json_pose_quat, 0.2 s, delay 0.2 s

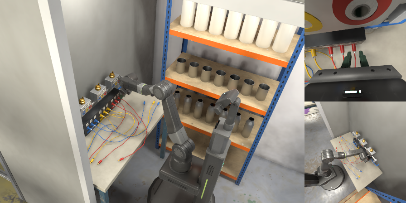R 670 -193 888, 37 -2 -93, -5 -100 0, 24. Base. Camera -249 1150 2256, 33 -68 -66, -88 -47 4
{"arm": {"position": [0.670, -0.193, 0.888], "rotation": [0.006, 0.981, -0.023, 0.191], "gripper": 0.024}, "base": [0.000, 0.000, 0.000]}

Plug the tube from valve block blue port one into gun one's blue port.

{"arm": {"position": [0.631, -0.214, 0.903], "rotation": [0.030, 0.970, -0.150, 0.188]}}
